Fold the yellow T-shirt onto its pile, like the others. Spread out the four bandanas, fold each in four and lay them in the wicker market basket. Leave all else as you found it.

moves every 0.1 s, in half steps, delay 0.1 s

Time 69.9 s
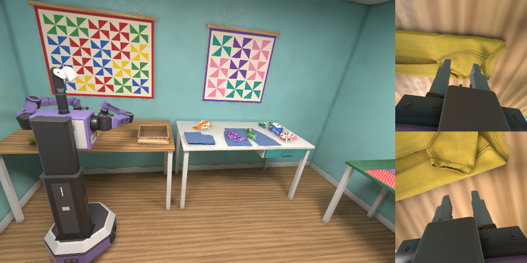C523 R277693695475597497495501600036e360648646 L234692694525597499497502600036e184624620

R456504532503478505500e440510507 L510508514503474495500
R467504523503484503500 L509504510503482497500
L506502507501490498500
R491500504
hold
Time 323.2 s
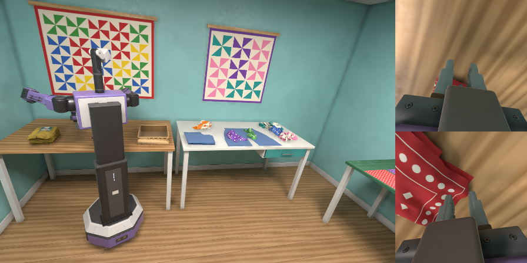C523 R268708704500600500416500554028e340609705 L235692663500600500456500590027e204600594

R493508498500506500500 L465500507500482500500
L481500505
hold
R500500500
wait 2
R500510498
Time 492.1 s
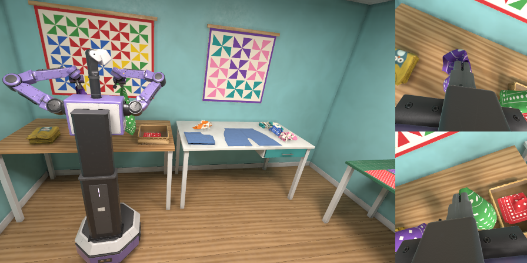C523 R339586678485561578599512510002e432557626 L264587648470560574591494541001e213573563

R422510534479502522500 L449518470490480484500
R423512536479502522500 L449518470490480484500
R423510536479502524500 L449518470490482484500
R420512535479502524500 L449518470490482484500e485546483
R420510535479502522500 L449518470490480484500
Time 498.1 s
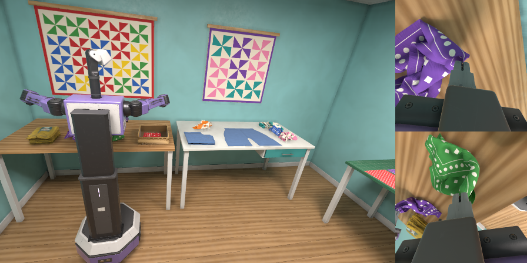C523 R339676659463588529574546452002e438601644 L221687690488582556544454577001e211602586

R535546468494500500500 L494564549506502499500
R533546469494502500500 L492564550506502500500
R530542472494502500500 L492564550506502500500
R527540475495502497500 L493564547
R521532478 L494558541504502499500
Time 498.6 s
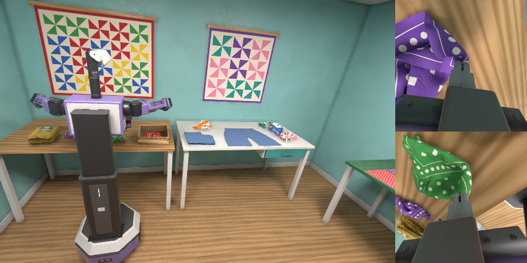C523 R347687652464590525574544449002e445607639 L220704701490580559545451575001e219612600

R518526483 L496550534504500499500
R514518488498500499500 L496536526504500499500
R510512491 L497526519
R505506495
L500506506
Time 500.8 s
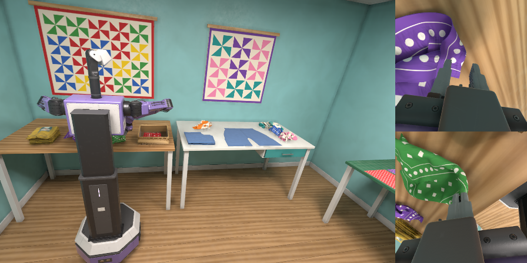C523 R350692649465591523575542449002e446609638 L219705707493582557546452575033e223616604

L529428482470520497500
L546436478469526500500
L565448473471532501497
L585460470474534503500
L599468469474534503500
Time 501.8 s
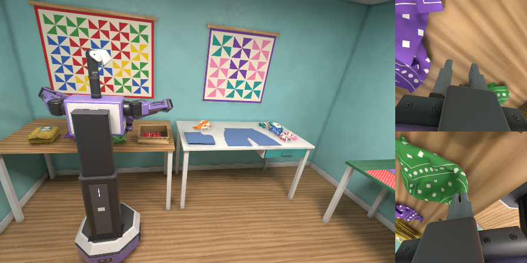C523 R350692649465591523575542449002e446609638 L254687694507598520579483559028e227599610

L608510462484534508500
L607518465485534508500
L607524465487532507500
L604532463487532507500
L600534464487530507500
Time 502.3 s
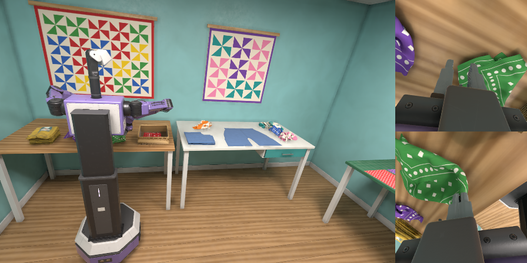C523 R350692649465591524575542449002e446609638 L278691686504600507592494539027e237598617

L589536467489526507500
L574534473491522506500
L555528480495518503500
L540520486496512501500
L522512490498506500500
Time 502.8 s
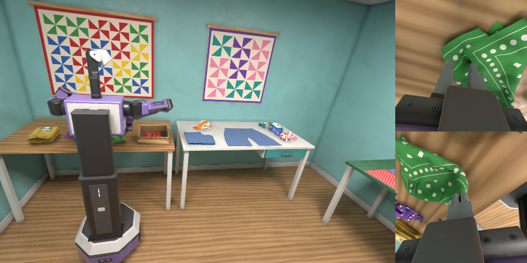C523 R350692649465591523575542449002e446609638 L293698680500600501597500523027e247601623

hold
hold
hold
L501506504
L503514505500498500500
L504526507498494500500
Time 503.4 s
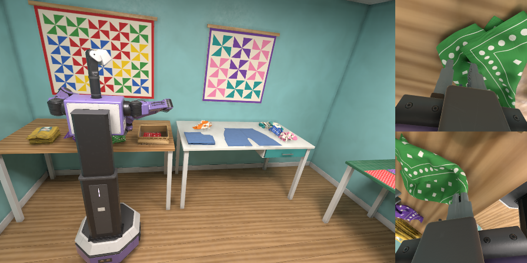C523 R350692649465591524575542449002e446609638 L294699680500600500597500522027e248602624

L504536507499490502500
L504548509499488502500
L504554509500488502500
L501554506500490500500
L499548502500494500500
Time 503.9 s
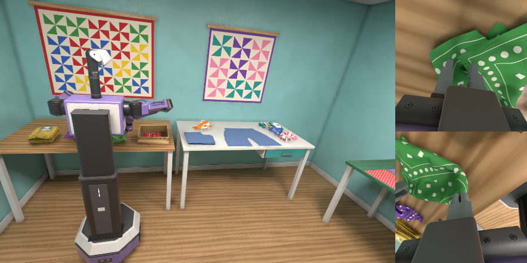C523 R350692649465591524575542449002e446609638 L296708682499600499595502530027e252608625

L498538500
L500528500500498500500
hold
L500506500500498500497
hold
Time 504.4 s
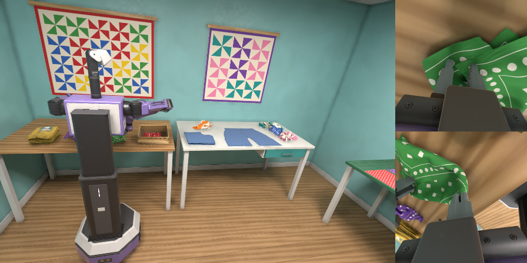C523 R350692649465591523575542449002e446609638 L295715682499600499595502532027e255614626

L500500500
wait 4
L500502500
L500504500
L500506500
L500506500
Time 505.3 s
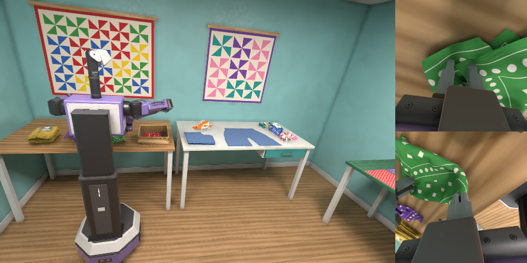C523 R350692649465591523575542449002e446609638 L295716682499600499595502532024e255614626

hold
hold
hold
L500502500500500500494
L502502500
L504504501500500500495
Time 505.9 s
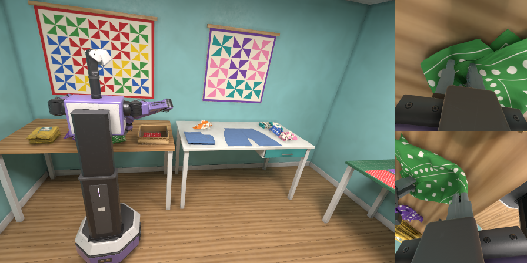C523 R350692649465591523575542449002e446609638 L295716682499600499595502532020e255615626

L504502501
L504502501500500500496
L505502503
L507502502500500500489
L509502502
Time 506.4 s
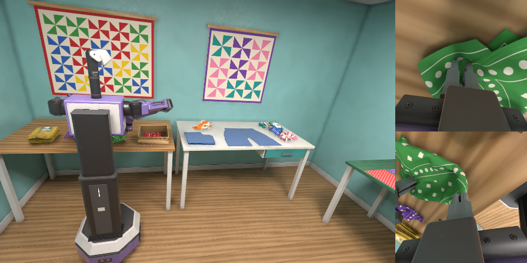C523 R350692649465591523575542449002e446609638 L296717682499600499595502532011e256615626

L509502502
hold
L502504501
L500504500
hold
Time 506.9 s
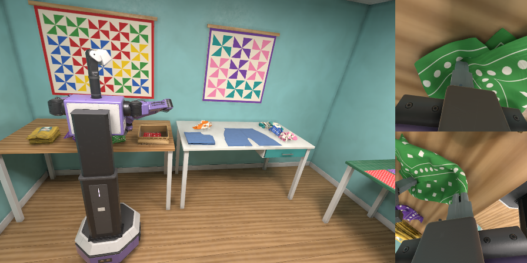C523 R350692649465591524575542449002e446609638 L298717683499600499595502532000e258616626

hold
L498494500
L498488499
L495476497
L495466495
L492458494
L494458493
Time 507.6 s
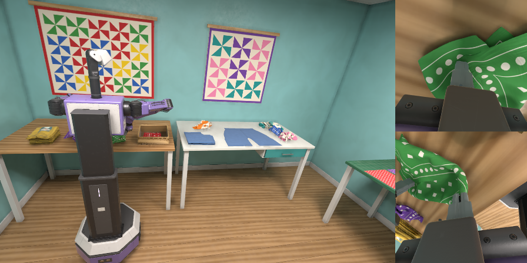C523 R350692649465591523575542449002e446609638 L297713682499600499595502532000e255612626

L495464495
L495472497
hold
hold
hold
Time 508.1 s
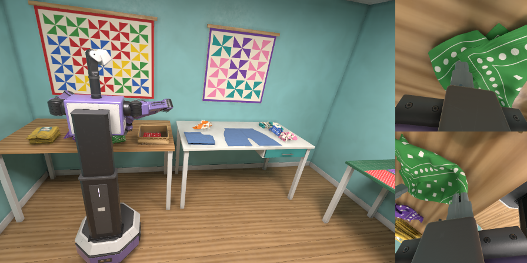C523 R350692649465591523575542449002e446609638 L296707681499600499595501532000e252608625

hold
L500504500502500500510
L498510500503500497526
L497520503503500495500
L497526503504500493527
L499530502504500493500
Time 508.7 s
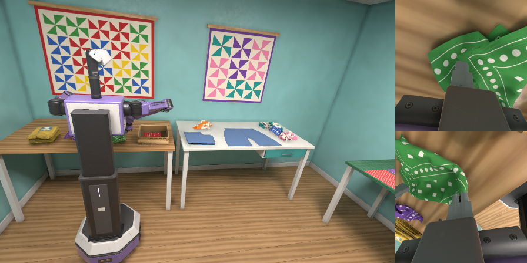C523 R350692649465591523575542449002e446609638 L296709682501600500595499532006e252609625

L500530500502502493500
L500526500
L500520500501500498500
L500512500
hold
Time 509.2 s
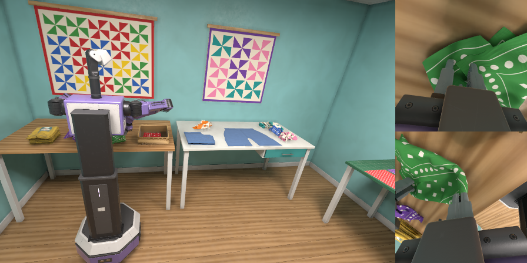C523 R350692649465591523575542449002e446609638 L295715682504600502595495532027e251614624

hold
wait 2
L500504500
L500506500
L500508500
L500508500
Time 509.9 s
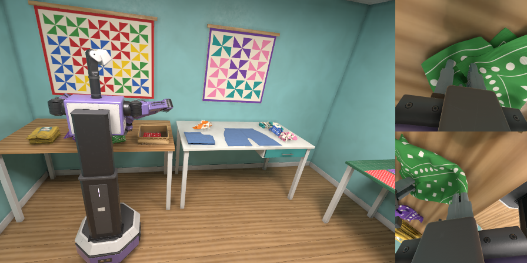C523 R350692649465591523575542449002e446609638 L295716682504600502595495532027e251614624

L500508500
L500506500
L500506500
L502506501500500498494
L504508501
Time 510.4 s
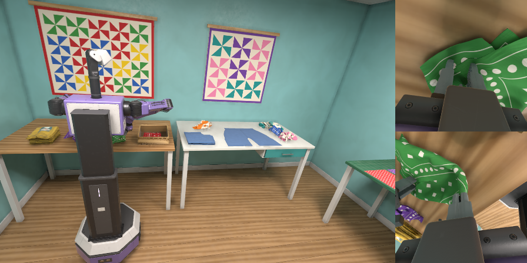C523 R350692649465591523575542449002e446609638 L295717682504600502595495532027e252615624

L504508501500500498490
L506508500501500498497
L506506500501500498492
L506506500
L506506500499500502506
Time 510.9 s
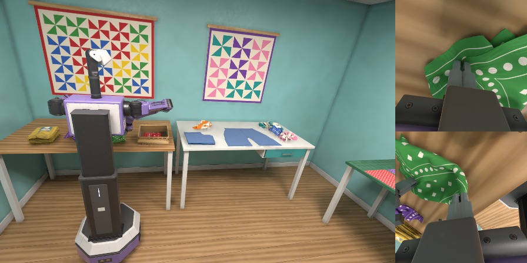C523 R350692649465591524575542449002e446609638 L296717682506600503594494532005e252616625

L506506500497500505500
L506506500496500507495
L507506502496500509494
L507506502
hold
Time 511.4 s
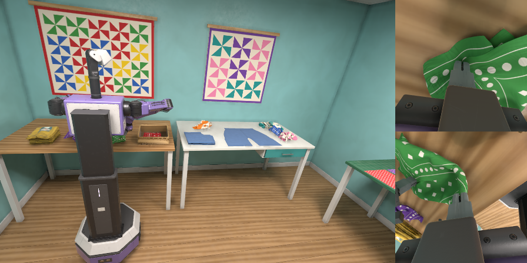C523 R350692649465591524575542449002e446609638 L298717683501600501595499532001e256616626

L502506500499500502500
hold
hold
hold
L500498500500500498500
L500494498
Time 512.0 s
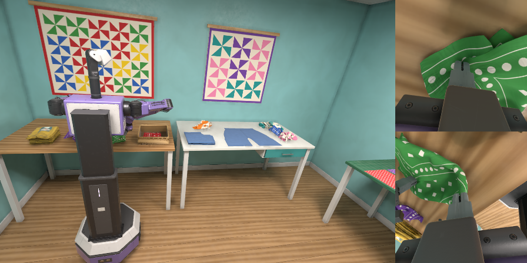C523 R350692649465591524575542449002e446609638 L298717683500600500595500532001e257616626

L497484497501498496500
L495472495503496495500
L494458493502494493500
L492454492502492491500
L492454492502494491500
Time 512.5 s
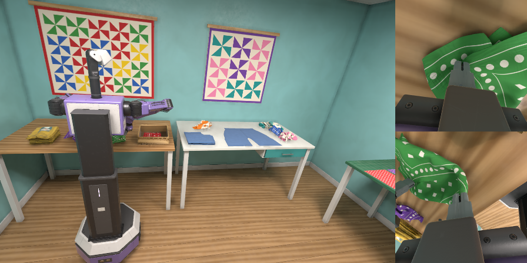C523 R350692649465591523575542449002e446609638 L297713682503600501594497534002e253613625

L494462493502494493500
L497470495501496496500
L497478497501496496500
L498486499
hold
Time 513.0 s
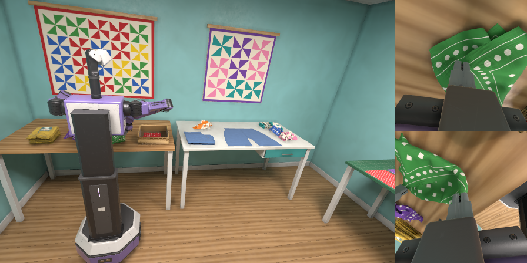C523 R350692649465591523575542449002e446609638 L296705681508600503592492538002e246608623

hold
hold
hold
R500498500501496498500 L498496499
R499494502505492495500 L495490495500496498500
R498488507508486492500 L490482494501494498500
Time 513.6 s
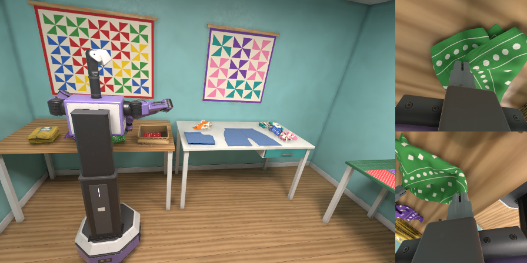C523 R350692649465591523575542449002e446609638 L296704681508600503592491538002e246607623

R496482509509482487500 L488474493503492495500
R496476516511476485500 L482466492505490495500
R495470520514472480500 L477458491504488493500
R494464524515468480500 L475454490504488493500
R492460527515468478500 L473448492504486491500
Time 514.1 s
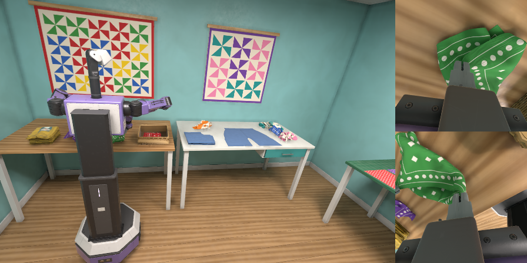C523 R349687651470592525585538464002e443604641 L293698679511599506589487544002e239603619

R491458531515468480500 L473446492504486491500
R492458533515468480500 L474444494502486491500
R492456535515466480500 L474442494502488493500
R491454537515466480500 L474442496504488493500
R491450539517468479500 L472438497504486493500
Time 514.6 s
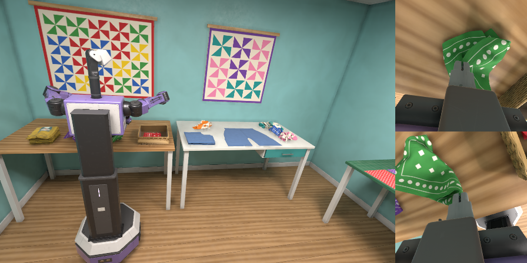C523 R347677659478593530597525494002e435592644 L286685678517598511582480553002e229596610

R488448542520470481500e478462503 L470436497504486493500
R487442547522470482500 L467430500504484493500
R487438553525470485500 L465426507506484492500
R488434557526472487500 L464422513507482494500
R486434557526474487500 L465422517505484495500
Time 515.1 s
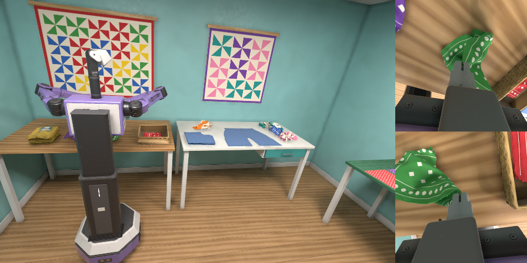C523 R345666668483590539598511517002e432585644 L280672678521596517575473560002e223592603

R484432560524474488500 L464420521505484495500
R485432562524474488500 L463422524505484495500
R483432564524474490500 L463422526507484494500
R483432564524474490500 L466424529505484495500
R484434566524474490500 L469426531505484495500
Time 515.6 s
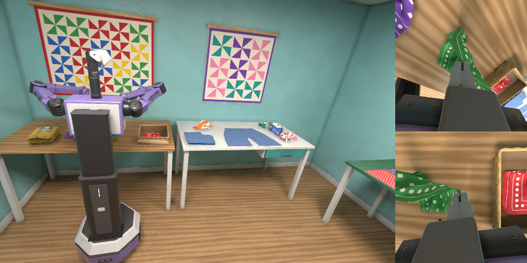C523 R341652681482584552593497537002e430577642 L272654682523594524566467568002e219587597

R484436568524476490500 L471428532505486495500
R485438570523480494500 L472432536505488495500
R483440570520484497500e496496501 L473434540503490497500
R483442572518486499500 L473438542501492498500
R484444574516488500500 L474440546502494500500
